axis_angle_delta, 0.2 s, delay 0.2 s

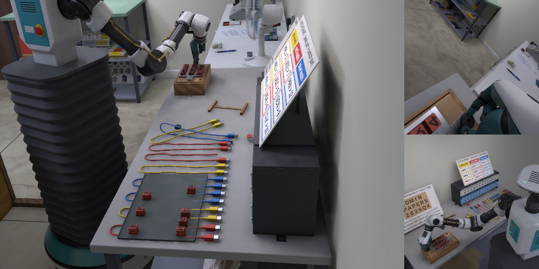R 523 -312 928, -1 0 -100, 73 68 0, 8, tips 15 31 124, 16 65 126, 7 44 70, -10 40 62, -21 40 56. Base. Camera -1095 -1349 1570, 74 47 -48, 51 -86 -7

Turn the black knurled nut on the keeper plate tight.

position: 0.0 0.0 0.0; rotation: 0.00 0.00 -1.00 47.3; gripper: 0.0; thumb: 0.2 1.2 -0.3; index: 0.2 -1.4 -0.4; middle: 0.0 0.0 -0.5; ring: 0.0 0.0 -0.4; little: 0.0 0.1 -0.3
base: 0.0 0.0 0.0
